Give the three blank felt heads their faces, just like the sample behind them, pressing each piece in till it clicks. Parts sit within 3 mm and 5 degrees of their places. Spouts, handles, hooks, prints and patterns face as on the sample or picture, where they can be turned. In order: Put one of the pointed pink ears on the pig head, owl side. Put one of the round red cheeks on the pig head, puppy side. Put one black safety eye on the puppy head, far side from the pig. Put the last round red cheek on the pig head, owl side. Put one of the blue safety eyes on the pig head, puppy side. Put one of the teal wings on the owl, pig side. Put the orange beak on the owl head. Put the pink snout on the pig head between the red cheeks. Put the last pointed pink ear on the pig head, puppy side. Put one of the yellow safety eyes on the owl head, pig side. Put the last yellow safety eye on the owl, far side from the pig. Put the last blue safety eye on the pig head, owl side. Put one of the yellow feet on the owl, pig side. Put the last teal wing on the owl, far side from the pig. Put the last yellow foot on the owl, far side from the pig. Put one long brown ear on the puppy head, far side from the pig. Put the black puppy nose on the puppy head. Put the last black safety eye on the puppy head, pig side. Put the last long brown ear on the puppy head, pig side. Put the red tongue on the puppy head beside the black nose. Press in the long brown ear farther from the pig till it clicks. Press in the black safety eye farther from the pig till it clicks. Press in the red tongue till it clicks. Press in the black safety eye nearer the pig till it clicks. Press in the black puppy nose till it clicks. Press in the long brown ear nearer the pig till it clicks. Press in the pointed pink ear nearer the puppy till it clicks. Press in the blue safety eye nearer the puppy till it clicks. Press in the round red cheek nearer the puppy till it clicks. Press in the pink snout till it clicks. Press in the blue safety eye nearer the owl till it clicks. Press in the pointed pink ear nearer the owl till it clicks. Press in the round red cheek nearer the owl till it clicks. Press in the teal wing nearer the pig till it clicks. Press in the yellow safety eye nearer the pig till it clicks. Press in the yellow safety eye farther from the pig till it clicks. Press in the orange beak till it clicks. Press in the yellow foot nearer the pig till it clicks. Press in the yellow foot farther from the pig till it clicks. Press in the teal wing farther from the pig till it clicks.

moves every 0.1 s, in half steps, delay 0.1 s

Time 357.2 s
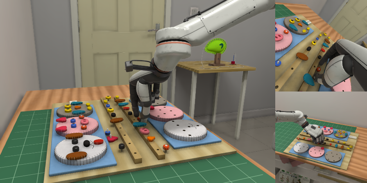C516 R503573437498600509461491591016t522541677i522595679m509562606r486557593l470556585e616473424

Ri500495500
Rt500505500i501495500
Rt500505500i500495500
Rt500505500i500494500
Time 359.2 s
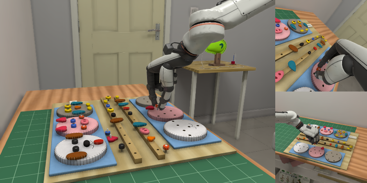C516 R524562441495600508436491576002t521550677i523583679m509563596r486559586l469557577e645461432

R559502512500474498500i501493498m500500498r500501498
R540506509500482498500m500500497r500501497l500501498
R527510505m500500497l500501498
R515510504r499501498
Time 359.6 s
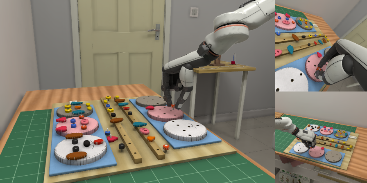C516 R534564442494600507425491566002t521550677i523583679m509563594r486560583l469558575e657459435

Rt501506498i500494498
Rt501504499i500496499m500500501r499500500l501500500
Rm500500502r500499502l501499502
Rt501505499m500500503
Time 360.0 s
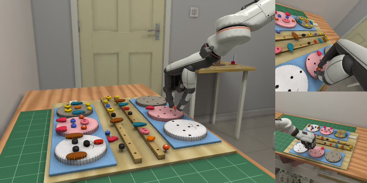C516 R534565442495600507426491566002t522550676i522583679m509563593r485560583l469558575e657459435

R502504500r500499502
R502512500
R500514502
R500512502
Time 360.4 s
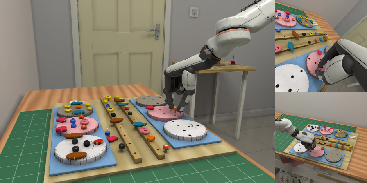C516 R534566442495600507426491566002t522550677i522584679m509563596r486559585l470557577e657459435

R500510500
R500508500
R500506500
hold
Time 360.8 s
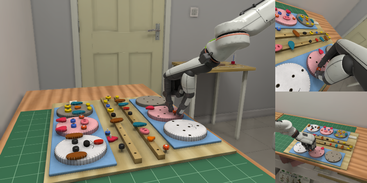C516 R534569442495600507426491566002t522550677i522584679m509563596r486558585l470557577e655459434

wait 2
Rt500502499i500497499
Rt500501500i500499500
Rt500499500i500501500
Rt500498500i500502500
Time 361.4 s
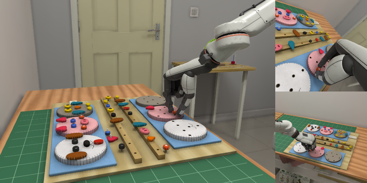C516 R534569442495600507426491566003t522549677i522584679m509563596r486558585l470557577e655459434

Rt500498500i500502500
Rt500497500i499503500
Rt500497500i499504500m500500501r500500501l500500501
Rt500499500i499503499m500500503r500500503l500498503
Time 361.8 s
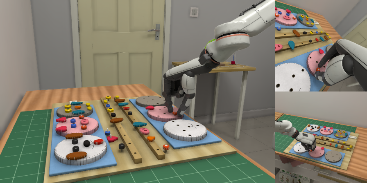C516 R534569442495600507426491566007t521546677i522586679m509563596r486558585l469557577e655459434

Ri500501499l501498506
Rm499500503r500500503
Ri500499500m499500503r500500503l501500502
Rm499500503r500500503l500500502
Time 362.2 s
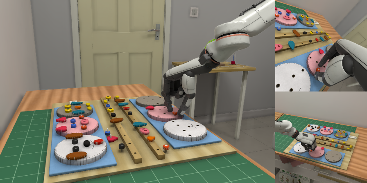C516 R534569442495600507426491566008t521546677i522588678m509563600r486558589l470555582e655459434

Rm500500503r500500503l500500502
Rm500500503r500500503
Rr500499502
R500490500t500495500i500505500m499499502r500499502
R499476496t500490500i500510500
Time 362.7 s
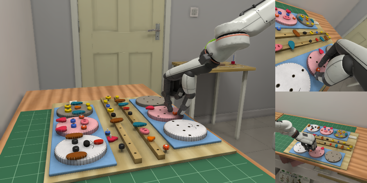C516 R534568442495600507426491566009t521545677i522588678m509563604r486558593l469555584e655459434

R484468478500504500500m499499501
R459470450500512500500t500494500
R441480427500518500500
R435492416500518500500
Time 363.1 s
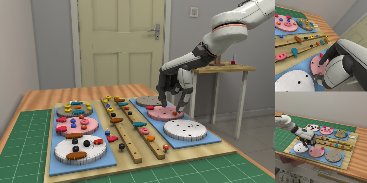C516 R526562433495600508432491572022t521536677i522597678m508562605r486557594l469555584e647460431

R435498416500518500500
R432500414500520500500
R433500416498520500500i500501500
R435500418498518500500
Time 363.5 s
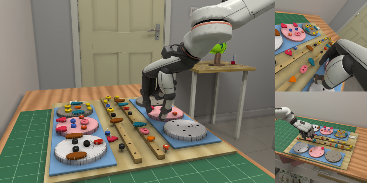C516 R511562414497600509444491582022t521536677i522597678m508562605r486557594l469555584e627468421

R435500420498518500500
R435500420500518502500
R441500429500516502500m499500500
R451504438498514502500
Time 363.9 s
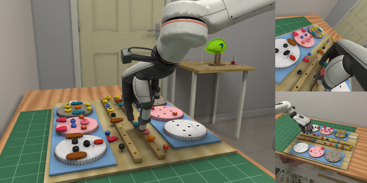C516 R498562399498599510454490588023t521536677i523597678m508562605r486557594l469555584e613479411

R464510456498512502500
R479516475m499500500
R490514492i501500500
Rm499500500
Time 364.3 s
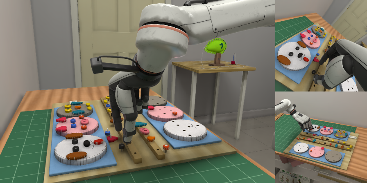C516 R491565390498599510461490592023t521536677i523597678m507562605r486557594l469555584e602493403

Rm499500500
R500496502i501500500
R500498502
Rt508499500i506500499m499499492r500499494l501499495
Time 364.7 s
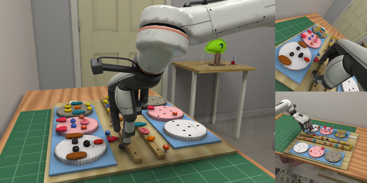C516 R491565390497600509461490591022t521536677i525597678m506562605r486557594l469555584e602493403

Rm500499492
Rt507499500i505500500m500499493r500498494l501499495
Rm501498494r500498495l501499497
Ri500500501m501497495r500498495
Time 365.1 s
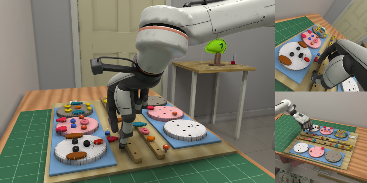C516 R491565390497600509461490591023t529535677i531597678m506561596r486555587l470554579e602493403

Ri499500500m501497495
Rm501498497
hold
hold
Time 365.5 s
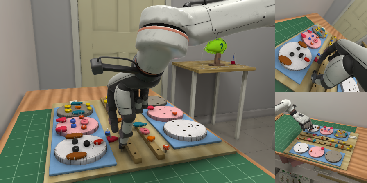C516 R491565390497600509461490591021t529535677i530597678m507557591r486554584l470553577e602493403

hold
Rt492501500i491501500m501504514r499503510l500502507
hold
Ri493500500m501504512
Rt498505499i498497499m501502503r500501502
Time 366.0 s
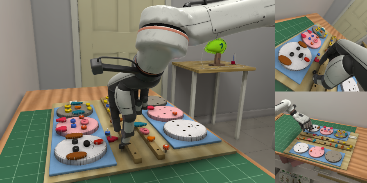C516 R491565390497600509461490591023t522536677i522598678m508561604r486556593l470555584e602493403

Rt499500500i499499500m500501501r500501501
Rt500499500
hold
hold
R500510502i500499500
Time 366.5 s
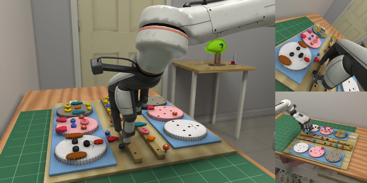C516 R491565390497600509461490591023t521536677i521598678m509562605r486557594l470555584e602493403

R500520500
R500526500
R500526502
R502522502
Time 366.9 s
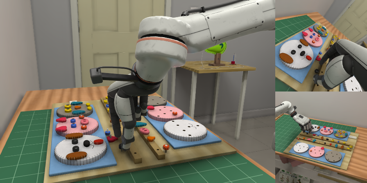C516 R491571390497600510461490591023t521536677i521598678m509562605r486557594l470555584e601494402

R502514502
R500506502
R500502502
hold
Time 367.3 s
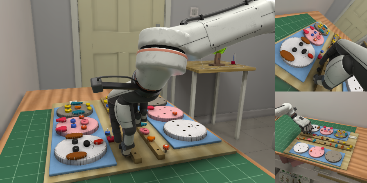C516 R491573390497600509461490591023t521536677i521598678m509562605r486557594l470555584e601494402

hold
Rt500505500i500494500
hold
Rt500505500i500494500
Rt500504500i500494500
Rt500504500i500494500
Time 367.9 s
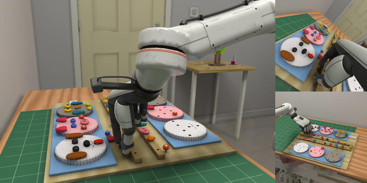C516 R491573390497600509461490591015t522541677i522592678m509562605r486557594l470555584e601494402

Rt499504500i500493500
Rt500504500i501493500
Rt500504500i501493500
Rt500504500i501493500
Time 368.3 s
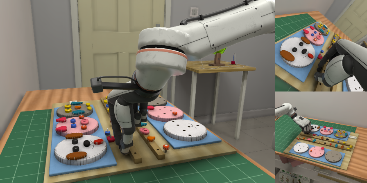C516 R491573390497600509461490591006t521545677i522584679m509562605r486557594l470555584e601494402

Rt500504500i501493500
Rt500502499i500496498
Rt501506498i501493497m500500497r500500497l500500498
R502496502t501507498m500500495r500500496l501500496
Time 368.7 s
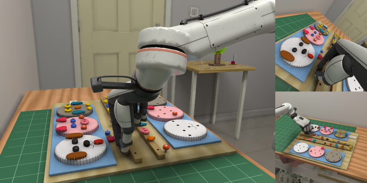C516 R491573390497600509461490591003t521547677i523580679m509562605r486557594l470555584e601494402

R502488502t501509498i501494498r500500496l501501496
R500476502m500500495r500500496l501501496
R500464502t501507498m500500496r500500496l501501496
R509458505500496498500t500507498i501493498m500500496r500501496
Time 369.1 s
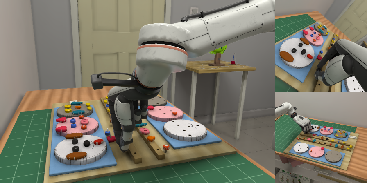C516 R491570390497600509461490591002t522548677i523580678m509562599r486557589l470556580e601494403

R526458512500492498500m500500496r500501496l500501497
R542466521500484500500m500500496r500501496l500501497
R554480529500476500500m500500496
R562492532500472500500m500501496r500501497l500501498
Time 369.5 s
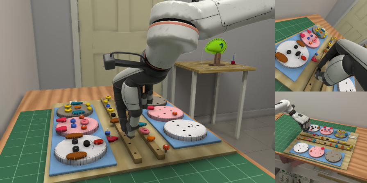C516 R497562393497600509452490587003t521547676i523580678m509563594r486558584l470558575e612481409

R571496536500468500500
R578498539500466500500r499502499
R582498543498464500500
R582500541500464500500
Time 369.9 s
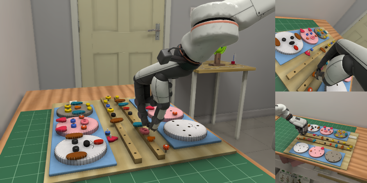C516 R511562400495600508434490574003t521547676i523580678m509564591r486559582l469559574e627468417

R582500541500466500500
R578502539500466498500
R562502532500472498500
R545506523500478498500
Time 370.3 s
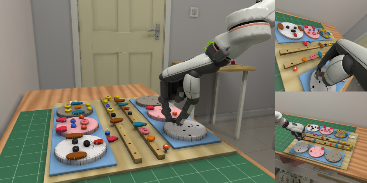C516 R528562408492600506416490554003t521547676i523580678m509564591r485560582l469559574e650460430

R529510515500488498500
R516512509
R507508505
hold
